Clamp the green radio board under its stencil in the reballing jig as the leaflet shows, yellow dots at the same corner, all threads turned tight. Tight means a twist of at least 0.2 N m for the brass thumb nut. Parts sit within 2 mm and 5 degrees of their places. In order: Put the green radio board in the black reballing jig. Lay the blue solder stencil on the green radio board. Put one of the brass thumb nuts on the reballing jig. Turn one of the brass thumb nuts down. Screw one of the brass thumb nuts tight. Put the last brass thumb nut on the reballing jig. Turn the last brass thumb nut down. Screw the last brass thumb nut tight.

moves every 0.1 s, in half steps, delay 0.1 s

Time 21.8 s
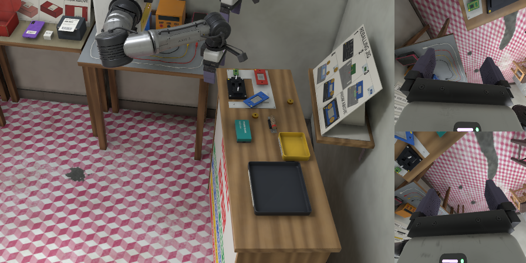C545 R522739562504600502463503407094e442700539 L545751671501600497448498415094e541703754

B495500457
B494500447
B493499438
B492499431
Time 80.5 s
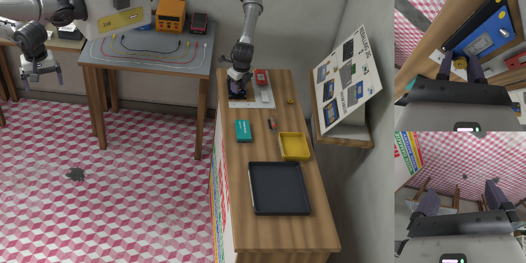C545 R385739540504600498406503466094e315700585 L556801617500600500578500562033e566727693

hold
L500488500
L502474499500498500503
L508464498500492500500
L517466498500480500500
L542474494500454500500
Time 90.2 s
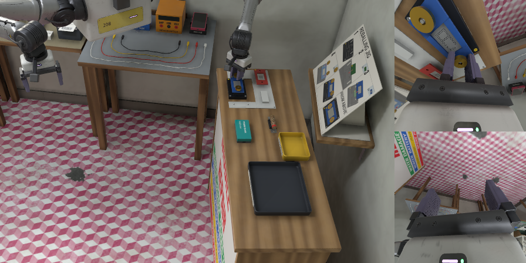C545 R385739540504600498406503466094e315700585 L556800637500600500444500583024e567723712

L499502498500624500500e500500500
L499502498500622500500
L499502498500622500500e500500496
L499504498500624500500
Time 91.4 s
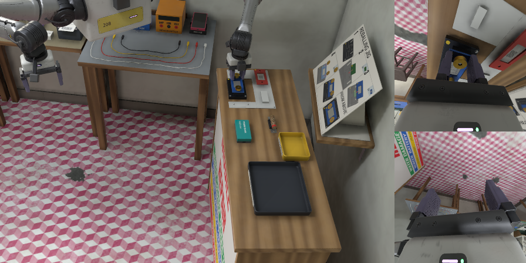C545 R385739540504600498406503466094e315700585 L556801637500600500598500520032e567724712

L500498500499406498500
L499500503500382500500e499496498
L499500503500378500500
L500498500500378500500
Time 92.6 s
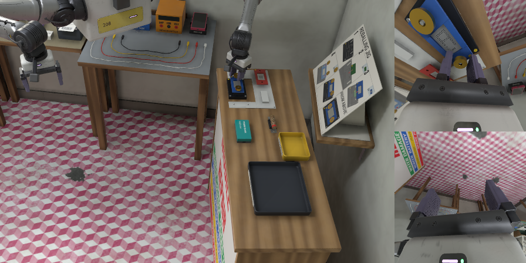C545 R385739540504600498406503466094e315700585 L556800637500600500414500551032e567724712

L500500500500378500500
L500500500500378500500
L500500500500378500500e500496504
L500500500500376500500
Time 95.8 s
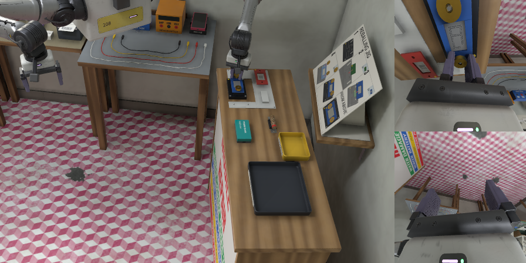C545 R385739540504600498406503466094e315700585 L556800637500600500409500541024e567723712

L500500500500622500500
L500500500500622500500e499494498
L500500500500624500500
L500500500502624499500
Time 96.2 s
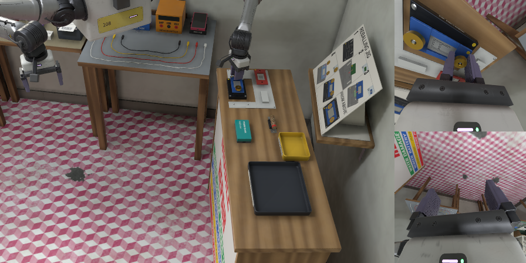C545 R385739540504600498406503466094e315700585 L556800637500600500472500596024e567723712

L500500500500624500500
L500500500500622500500e500498500
L500500500500622500500
L500500500500624500500
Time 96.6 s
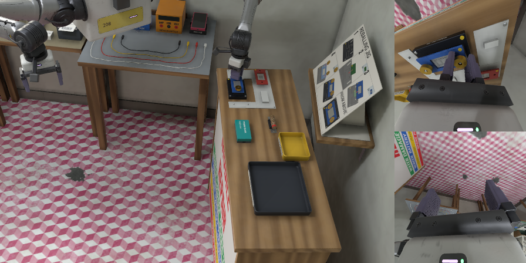C545 R385739540504600498406503466094e315700585 L556800637500600500556500583024e567724712

L500500500500616500510e500498500
L500500500500574500508
L500500500500530500500
hold
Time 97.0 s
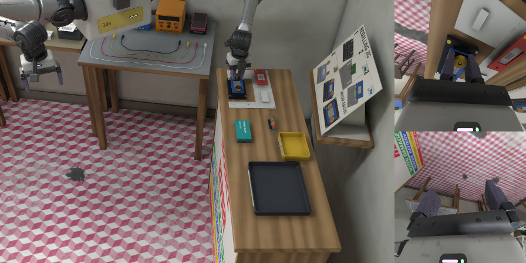C545 R385739540504600498406503466094e315700585 L556800637500600500598500521025e567723712

hold
hold
hold
hold
L500500500500452500500
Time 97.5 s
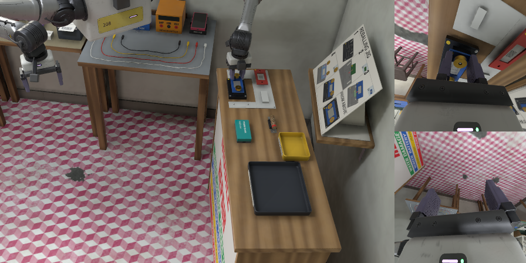C545 R385739540504600498406503466094e315700585 L556800637500600500598500520032e567723712

L500500500500402500500
L500500500500378500500e500498500
L500500500500378500500
L500500500500378500500
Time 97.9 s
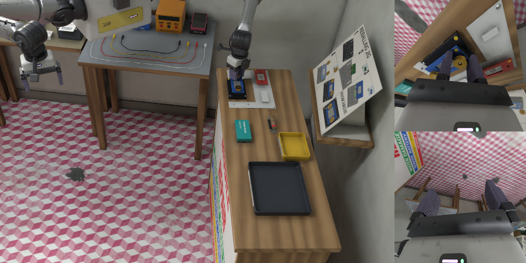C545 R385739540504600498406503466094e315700585 L556800637500600500566500575032e568724712

L500502500500376500500e500500500
L500500500500376500500
L500500500500376500500e499496498
L500500500500378500500
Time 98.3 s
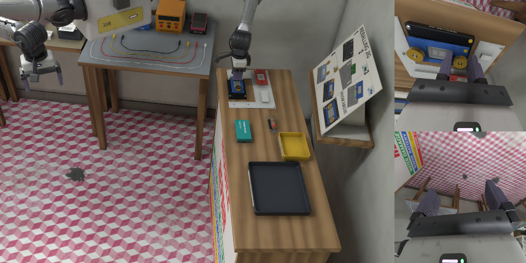C545 R385739540504600498406503466094e315700585 L556800637500600500484500599032e567724712

L500500500500378500500
L500500500500378500500e500496500
L500500500500376500500
L499498498500378500500
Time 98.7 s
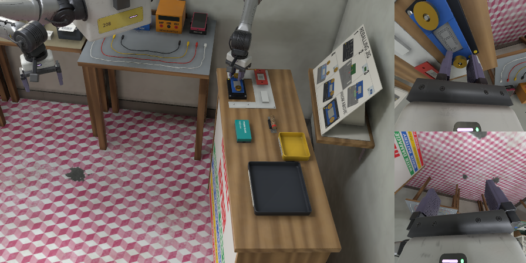C545 R385739540504600498406503466094e315700585 L556800637500600500414500552032e567724712

L500500500500378500500e500500500
L500500500500378500500
L500500500500376500500
L500500500500376500500e500498500
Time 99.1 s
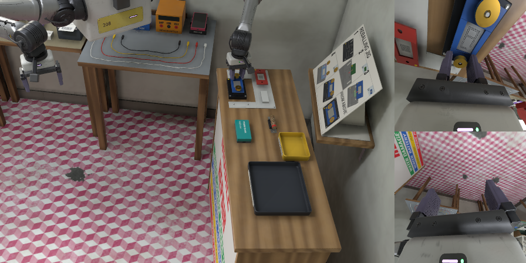C545 R385739540504600498406503466094e315700585 L556800637500600500409500457032e567724712

L500500500500376500500
L500500500500378500500
L500500500500378500500e499496498
L500500500500378500500
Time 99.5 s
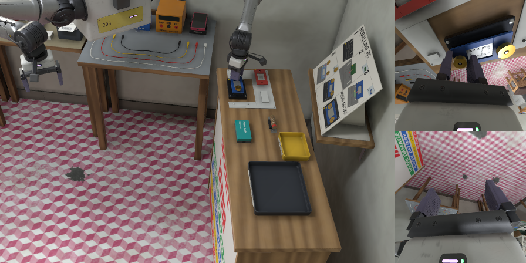C545 R385739540504600498406503466094e315700585 L556800637500600500475500403032e567723712

L500500500500378500500
L500500500500376500500
L500500500500384500481e500496500
L500500500500426500500
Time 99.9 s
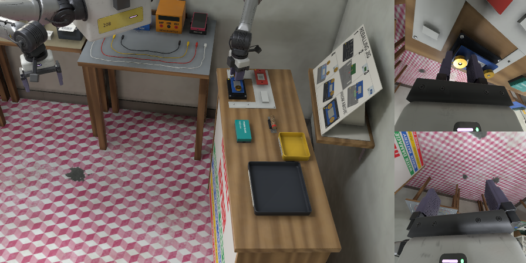C545 R385739540504600498406503466094e315700585 L556800637500600500548500412032e567724712

L500500500500470500500
hold
hold
hold
L500500500500508500500
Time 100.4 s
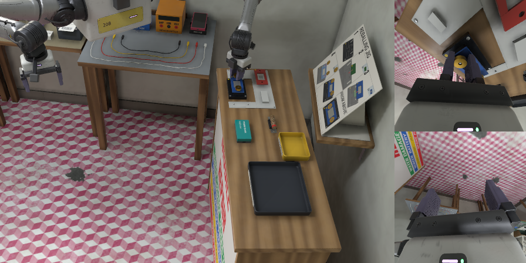C545 R385739540504600498406503466094e315700585 L556800637500600500567500426024e567723712

L500500500500550500500
L500500500500594500500
L500500500500618500500e500498500
L500500500500622500500
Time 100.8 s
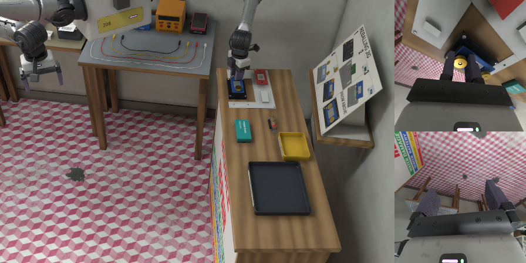C545 R385739540504600498406503466094e315700585 L556800637500600500539500408024e567724712

L500500500500622500500
L500500500500622500500e500500500
L500500500500624500500
L500500500500624500500
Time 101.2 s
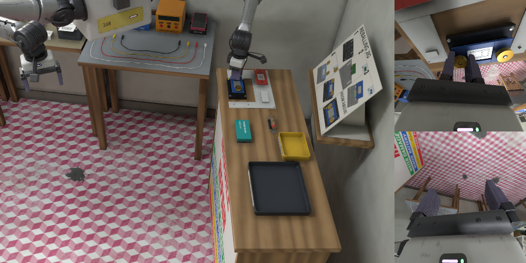C545 R385739540504600498406503466094e315700585 L556800637500600500455500411024e567724712

L500500500500622500500e500498500
L500500500500622500500
L500502500500622500500
L500502500500624500500e500498500
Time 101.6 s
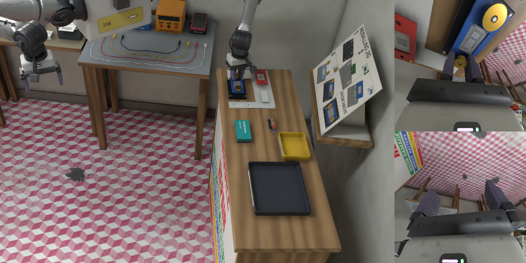C545 R385739540504600498406503466094e315700585 L556800637500600500403500477024e567724712

L500502500500624500500
L500502500500622500500
L500502500500622500500e500500500
L500502500500624500500
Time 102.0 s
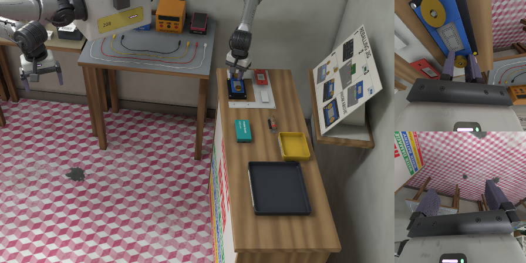C545 R385739540504600498406503466094e315700585 L556800637500600500420500560024e567724712

L500502500500624500500
L500502500500622500500e500498500
L500502500500622500500
L500502500500624500500
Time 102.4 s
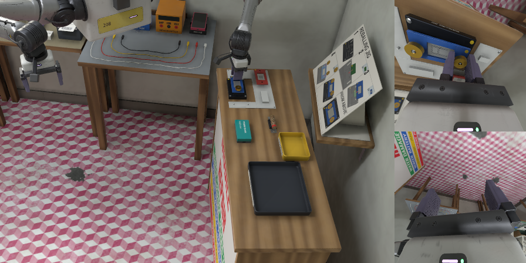C545 R385739540504600498406503466094e315700585 L556800637500600500494500600024e567724712

L500502500500624500500e500500500
L500502500500622500500
L500502500500622500500
L500502500500614500510e500498500
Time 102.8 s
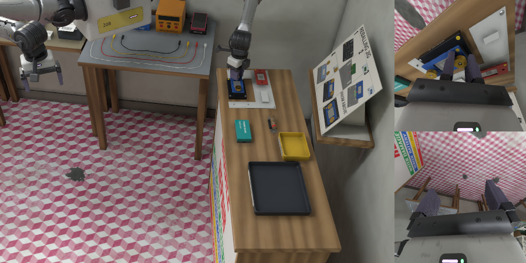C545 R385739540504600498406503466094e315700585 L556800637500600500580500560024e568724712

L500502500500576500507
hold
hold
hold
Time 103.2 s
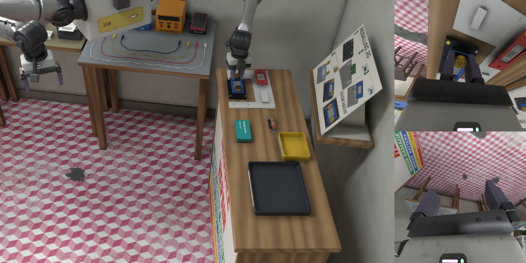C545 R385739540504600498406503466094e315700585 L556800637500600500598500520032e567723712

hold
L500498500500492500500
L500498500500452500500
L500500500500408500500
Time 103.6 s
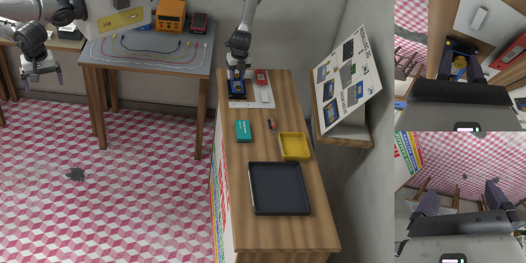C545 R385739540504600498406503466094e315700585 L556800637500600500597500522031e567723712

L500502500500382500500e500498500
L500500500500376500500
L500498500500376500500
L500500500500378500500e500498500
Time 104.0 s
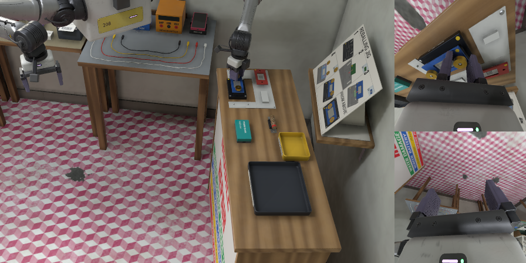C545 R385739540504600498406503466094e315700585 L556800637500600500548500588031e567724712

L500500500500378500500
L500500500500376500500
L500500500500376500500e500500500
L500500500500378500500
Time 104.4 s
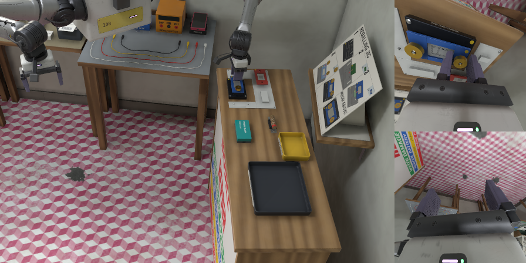C545 R385739540504600498406503466094e315700585 L556800637500600500474500596031e567724712

L499500498500378500500e500496500
L500500500500376500500
L500500500499378498500
L500500500499378498500e500500500
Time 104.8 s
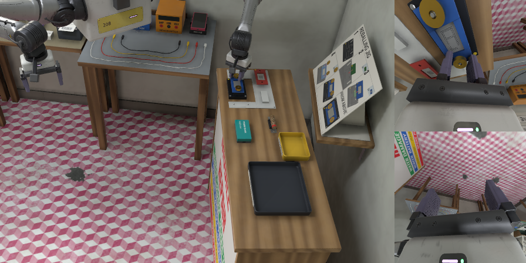C545 R385739540504600498406503466094e315700585 L556800637500600500409500542031e567724712

L500500500500378500500
L500500500500376500500e499496498
L500502500500376500500
L500500500500376500500
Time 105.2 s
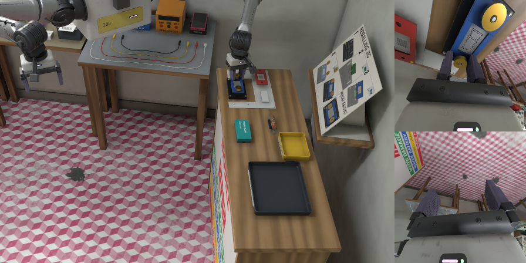C545 R385739540504600498406503466094e315700585 L556800637500600500410500457031e567724712

L500500500500378500500e500496500
L500500500500378500500
L500498500500378500500
L500500500500378500500e500498500
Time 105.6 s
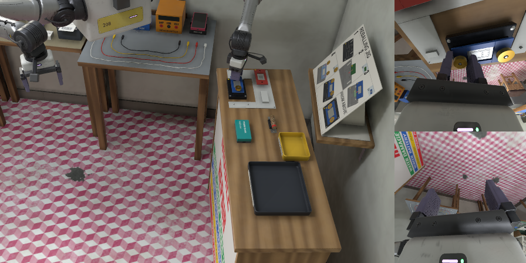C545 R385739540504600498406503466094e315700585 L556800637500600500485500401031e567724712

L500500500500378500500
L500500500500384500482
L500500500500424500500
hold
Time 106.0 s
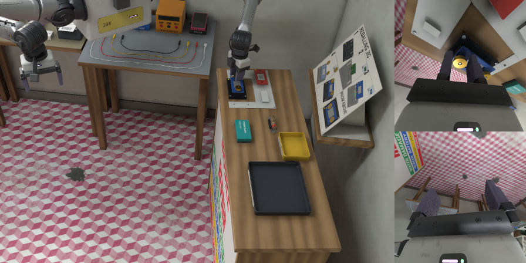C545 R385739540504600498406503466094e315700585 L556800637500600500563500422031e568724712

L500500500500496500500
hold
hold
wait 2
L500500500500548500500e499496494
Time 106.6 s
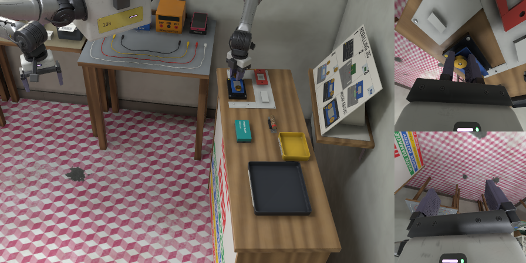C545 R385739540504600498406503466094e315700585 L556800637500600500567500426024e568724712

L500500500500598500500
L500500500500622500500
L500500500500622500500e499496498
L500500500500622500500
